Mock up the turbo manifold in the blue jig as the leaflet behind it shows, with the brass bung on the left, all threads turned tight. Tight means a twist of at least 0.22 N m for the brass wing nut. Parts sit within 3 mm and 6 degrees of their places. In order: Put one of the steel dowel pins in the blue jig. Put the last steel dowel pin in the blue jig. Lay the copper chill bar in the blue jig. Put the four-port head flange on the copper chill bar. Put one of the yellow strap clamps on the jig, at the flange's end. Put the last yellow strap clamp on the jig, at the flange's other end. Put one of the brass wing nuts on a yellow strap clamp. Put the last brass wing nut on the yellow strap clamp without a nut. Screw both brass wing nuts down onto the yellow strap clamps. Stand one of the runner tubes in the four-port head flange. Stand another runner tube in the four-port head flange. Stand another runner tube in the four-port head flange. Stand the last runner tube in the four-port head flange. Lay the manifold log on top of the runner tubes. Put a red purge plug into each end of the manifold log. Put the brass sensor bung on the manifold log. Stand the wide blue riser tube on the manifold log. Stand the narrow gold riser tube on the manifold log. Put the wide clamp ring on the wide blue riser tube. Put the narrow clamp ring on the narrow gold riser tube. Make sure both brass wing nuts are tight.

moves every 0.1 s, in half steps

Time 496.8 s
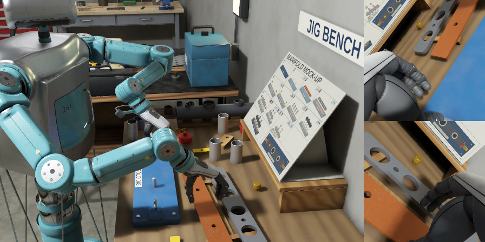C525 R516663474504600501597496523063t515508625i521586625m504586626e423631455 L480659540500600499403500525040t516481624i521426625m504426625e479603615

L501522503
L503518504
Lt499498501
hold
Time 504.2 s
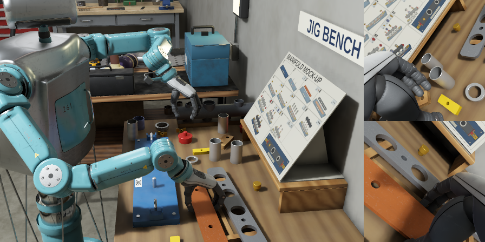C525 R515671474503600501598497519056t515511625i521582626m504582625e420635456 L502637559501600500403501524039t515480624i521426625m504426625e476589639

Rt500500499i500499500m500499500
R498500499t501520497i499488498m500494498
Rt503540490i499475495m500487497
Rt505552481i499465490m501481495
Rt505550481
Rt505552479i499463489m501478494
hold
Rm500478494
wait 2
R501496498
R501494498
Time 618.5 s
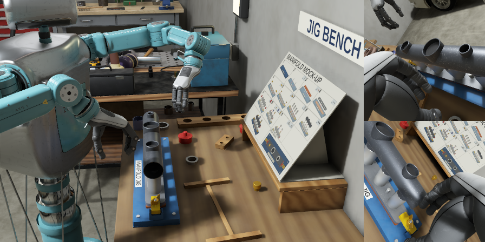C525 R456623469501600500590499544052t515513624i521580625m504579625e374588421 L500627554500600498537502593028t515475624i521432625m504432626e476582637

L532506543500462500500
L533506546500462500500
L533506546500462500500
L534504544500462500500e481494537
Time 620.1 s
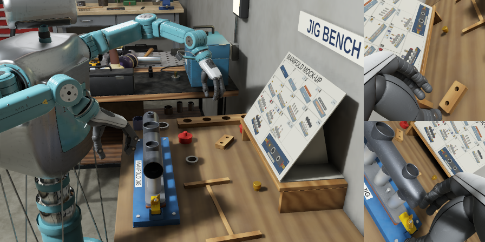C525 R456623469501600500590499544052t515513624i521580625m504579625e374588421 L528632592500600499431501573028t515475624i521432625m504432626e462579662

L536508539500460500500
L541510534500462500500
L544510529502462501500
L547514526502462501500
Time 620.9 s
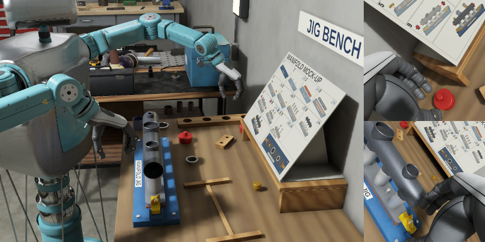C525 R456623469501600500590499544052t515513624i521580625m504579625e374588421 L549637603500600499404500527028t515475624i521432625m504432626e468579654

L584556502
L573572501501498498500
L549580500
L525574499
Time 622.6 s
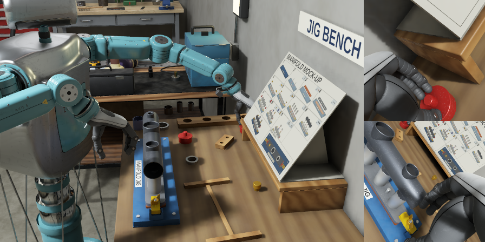C525 R456623469501600500590499544052t515513624i521580625m504579625e374588421 L564666603500600500403500524028t515475624i521432625m504432626e477598636

Lt500498500i500503500m500503500
Lt500496500i500505500m500506500
Li500505500
L500500500t500496501i500505500m500506500
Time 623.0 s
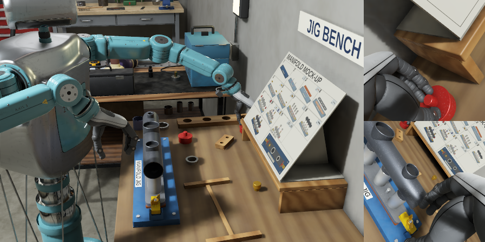C525 R456623469501600500590499544052t515513624i521580625m504579625e374588421 L564666603500600500403500524019t515472624i521436625m504438626e477598636

Lt500497500i500505500m500506500
Lt500496500i500505500m500506500
Lt500495500i500501500m500506500
Li500499500m500506500
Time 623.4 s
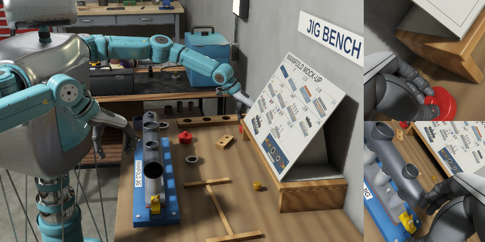C525 R456623469501600500590499544052t515513624i521580625m504579625e374588421 L564666603500600500403500524010t515468625i521440626m504445626e477598636

Lt500499499i500502499m500501499
Lt500492497i500507498m501502498
Lt501485494i499512496m501505496
Lt501483494i499512496
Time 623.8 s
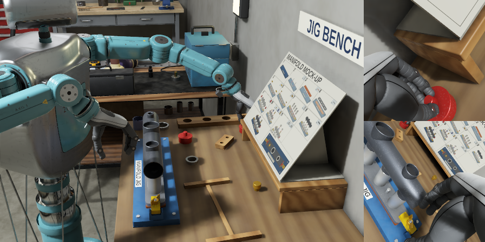C525 R456623469501600500590499544052t515513624i521580625m504579625e374588421 L564666603500600500403500524007t515466624i521442625m504446625e477598636

Lt501487496i499509497m500504498
hold
hold
L496470498500502500500e501474507
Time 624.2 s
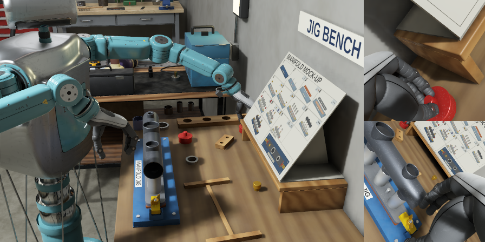C525 R456623469501600500590499544052t515513624i521580625m504579625e374588421 L564666603500600500403500524007t515466624i521442625m504446625e477598636

L491442495500504500500
L472430488500506500500t502486496i500510497
L449442481500508500500
L430460474500508500500t502485495i499511496m500505498
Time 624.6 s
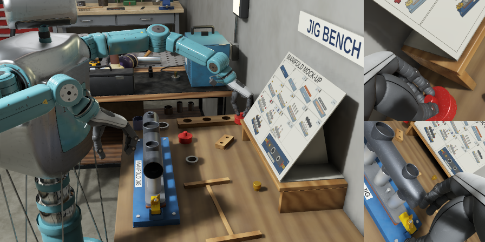C525 R456623469501600500590499545052t515513624i521580625m504579625e374588421 L557653600501600500404501528006t515465624i522441626m504446625e474588643

L415478468500508500500t502483494i498513495
L408488464499508502500t502482493i499514494
L407492462499510502500t502481493i499516494m501506498e476482537
L407494462501510503500e481486528
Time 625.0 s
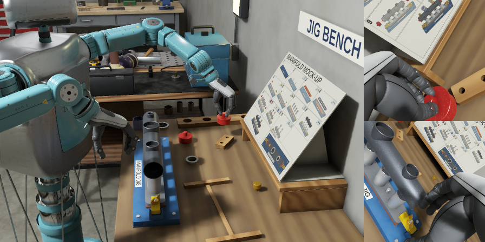C525 R456622469501600500590499544052t515513624i521580625m504579625e374588421 L538650593501600500406501534006t515465624i522441626m504447625e469583653

L407494462501510503500e483492525
L406494464499510502500e485496521
L406492464500510500500e486496520
L408494464500508500500e490492511
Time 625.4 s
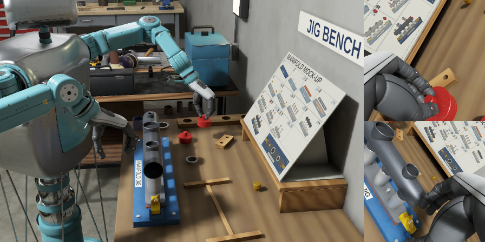C525 R456623469501600500590499544052t515513624i521580625m504579625e374588421 L518649585501600500409501541006t515465624i521442626m504447625e465582659

L413492465499508502500e494496508
Re499498502 L423494470499508502500e497498505
L442498477501506503500
L469496486
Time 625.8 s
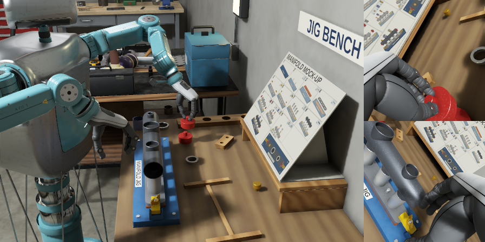C525 R456622469501600500590499544052t515513624i521580625m504579625e374588421 L504648579500600500411500545006t515465624i521442626m504447625e464581660

hold
L498500499500502500500
hold
hold
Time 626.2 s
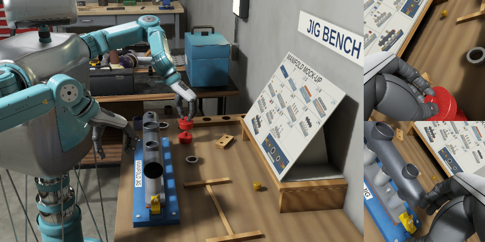C525 R456623469501600500590499544052t515513624i521580625m504579625e374588421 L503648579500600500411500546006t515465624i521442626m504447625e464581660

B500500504
B500500516
B500499533
B500499548
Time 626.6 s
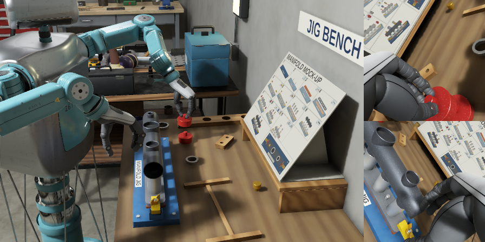C525 R462623475501600500586499551052t515513624i521580625m504579625e381588421 L501648588500600500408500539006t515465624i521442626m504447625e459581664

B500499559
B500499565
B500499565
B500499560
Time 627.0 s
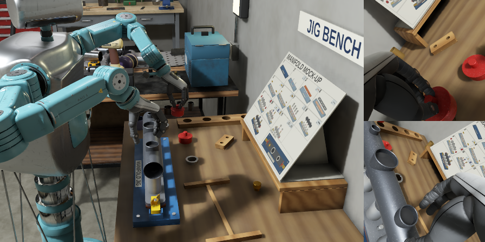C525 R477623494501600500575499566052t515513624i521580625m504579625e407588425 L493648612500600500402500520006t515465624i521442626m504447625e437581678

B500499550
B500500536
Lt504481493m500504498 B500500519
hold
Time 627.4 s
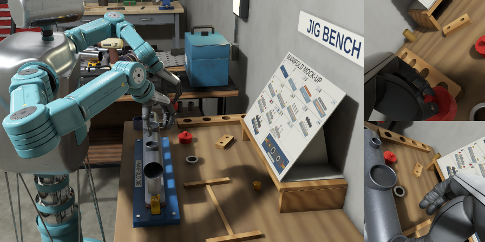C525 R482623504501600500568499573052t515513624i521580625m504579625e422588429 L488648623500600500401500511006t516465624i521442626m504448625e423581684

hold
hold
hold
hold
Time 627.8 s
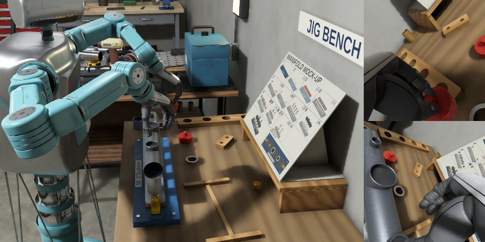C525 R482623503501600500568499573052t515513624i521580625m504579625e422588429 L488648622500600500401500511006t516465624i521441626m503448625e423581684

R507500526500502500500t500506500i500495500m500495500 L500474500
R514502556500506500500t500512500i500489500m500489500 L500454500
R521502582500508500500t501505500i500497500m501499500 L500464500
R523504595500510500500t501516497i500491498m501496499
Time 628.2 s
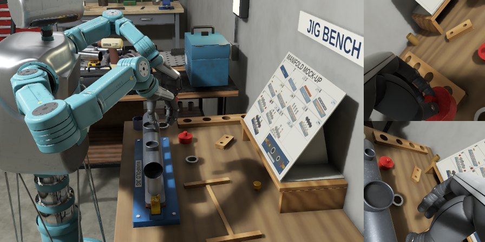C525 R486623516501600500571499570037t515521624i521573625m504574625e432587434 L488642622500600500401500511006t516465624i521441626m503448625e422579684

R525504600500512500500t500501500i500496500m500496500
R525502600500512500500t500501501m500496501e591488573
R525502600500510500500t500496501i500502501m500500501e584488578
R525502600500510500500t501513497i500492498m500497499e577490586
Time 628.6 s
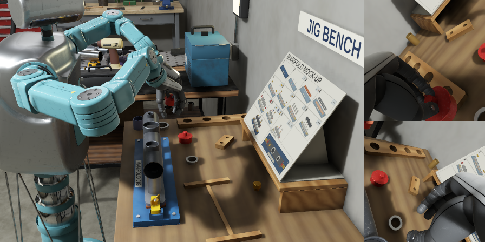C525 R491624537500600499577500564030t515525624i521569625m504570626e452585449 L488642622500600500401500511006t516465624i521441626m503448625e422579684

R524502602501510498500t500501500i500499500m500498500e568490591
R525504600501510498500t500506499i500495499m500496499e558488593 L500498500
R523508599503510499500t499494501i500503501m500500501
R523514599502510501500t500496501m500501500
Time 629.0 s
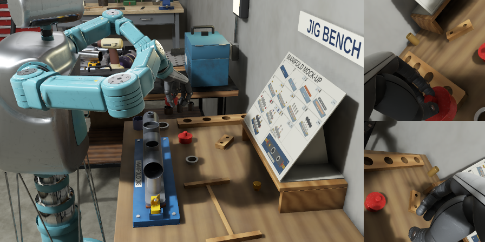C525 R496625559500600500582500558023t515528623i521566625m504567625e465583469 L488642622500600500401500511006t516465624i521441626m503448625e422579684

R523526595500510500500 Lt502481493i499517493m501503499
R524540591501510498500
R520558580501512498500
R517574565500512500500e512534569
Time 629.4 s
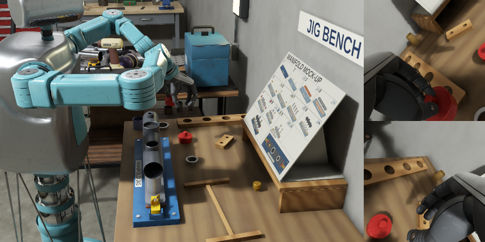C525 R501635577500600500586500551028t515526624i521568625m504569625e471587489 L488642622500600500401500511006t515465624i522442626m504447625e422579684

R512588547500510500500e506542555
R509594531501510498500e502550537
R503590515501508498500e498550521
R501576507503506499500e496542512
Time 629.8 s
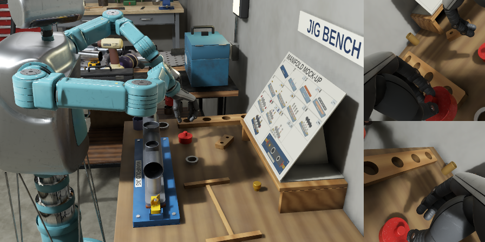C525 R502653583500600500589500545028t515526624i521568625m504569625e472596499 L488642622500600500401500511006t515465624i522442626m504447625e422579684

R501544503
R500516500500502500500
hold
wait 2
Lt504481493m500504498
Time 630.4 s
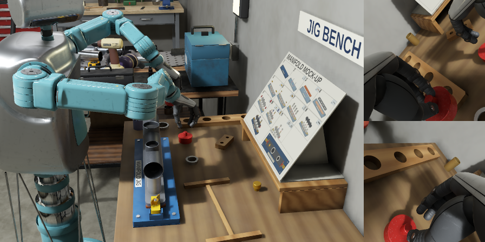C525 R502657583500600500590500544028t515526624i521568625m504569625e471600500 L488642622500600500401500511006t515465624i522442626m504447625e422579684

hold
hold
L501500498
hold
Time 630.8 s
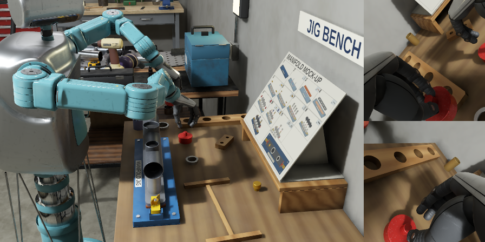C525 R502657583500600500590500544028t515526624i521568625m504569625e471600500 L488642622500600500401500511005t516465624i522442626m504447625e422579684

hold
hold
R500518500
R503538499
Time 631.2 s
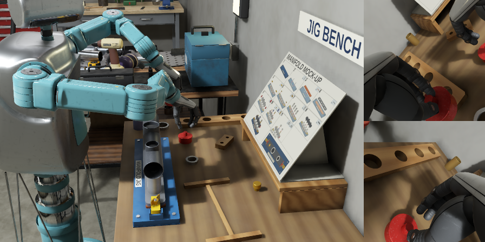C525 R502660583500600500590500544028t515526624i521568625m504569625e471600500 L488642622500600500401500511005t516465624i522442626m504447625e423579684

R503546499
R502538501
R499522502
R500508500
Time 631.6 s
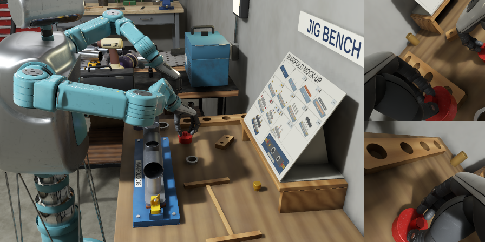C525 R503666583500600500590500544028t515526624i521568625m504569625e470605500 L488642622500600500401500511005t516465624i522442626m504447625e423579684

hold
Rt500503500i500498500m500498500
Rt500505500i500495500m500495500
Rt500505500
Rt500505500i500495500m500495500
